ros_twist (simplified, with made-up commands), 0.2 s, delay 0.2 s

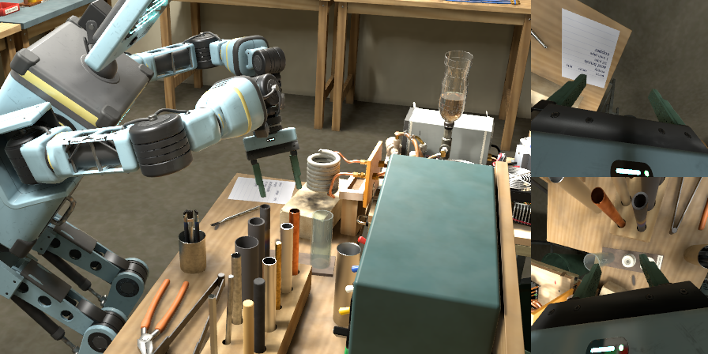R 586 -176 205, 25 -32 -91, -95 -25 -17, 68. L 522 284 137, 0 0 -100, 0 100 0, 110. Base. Camera 660 -1429 865, -7 89 -45, 100 9 1

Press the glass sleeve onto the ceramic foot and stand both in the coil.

right_twist: {linear: {x: 0.123, y: 0.013, z: -0.012}, angular: {x: -0.27, y: 0.04, z: 1.09}}
right_gripper: {position: 0.068}
left_twist: {linear: {x: 0.000, y: 0.000, z: 0.000}, angular: {x: 0.00, y: 0.00, z: 0.00}}
left_gripper: {position: 0.110}
cmd_vel: {linear: {x: 0.000, y: 0.000}, angular: {z: 0.00}}
